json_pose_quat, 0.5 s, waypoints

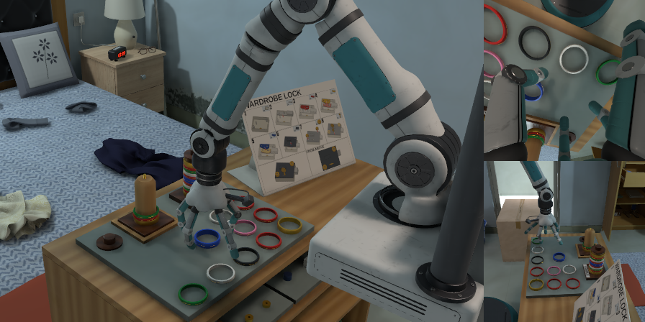R 511 43 114, 0 0 -100, 62 79 0, 92, tips 0 -54 146, 112 -36 129, 32 43 147, -32 44 147, -113 -36 129. Base. Camera -166 942 908, 49 -74 -47, -82 -57 5
{"arm": {"position": [0.511, 0.043, 0.114], "rotation": [0.001, 0.327, 0.945, 0.000], "gripper": 0.092, "thumb": [0.000, -0.054, 0.146], "index": [0.112, -0.036, 0.129], "middle": [0.032, 0.043, 0.147], "ring": [-0.032, 0.044, 0.147], "little": [-0.113, -0.036, 0.129]}, "base": [0.000, 0.000, 0.000]}

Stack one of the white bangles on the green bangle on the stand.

{"arm": {"position": [0.457, 0.052, 0.055], "rotation": [-0.001, 0.327, 0.945, -0.001], "index": [0.112, -0.037, 0.130]}}
